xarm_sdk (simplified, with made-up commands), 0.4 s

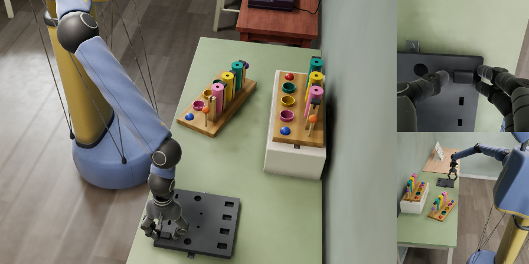R 660 -939 41, 0 0 -100, -99 -10 0, 45, tips 0 -34 176, 15 33 178, -15 33 178. Base. Camera 998 -1730 1353, -20 68 -70, 96 28 1
arm.set_servo_cartesian([659.5, -939.5, 40.6, -179.9, 0.0, -84.2])
arm.set_gripper_position(249)
arm.move_thumb(0.0, -34.3, 176.3)
arm.move_index(15.2, 32.8, 177.5)
arm.move_middle(-15.2, 32.8, 177.5)
base.move(0.0, 0.0, 0.0)

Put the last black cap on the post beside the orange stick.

arm.set_servo_cartesian([659.4, -939.2, 38.3, -179.8, 0.0, -84.2])
arm.set_gripper_position(196)
arm.move_thumb(0.0, -28.0, 176.7)
arm.move_index(15.2, 27.9, 177.8)
arm.move_middle(-15.2, 27.9, 177.8)
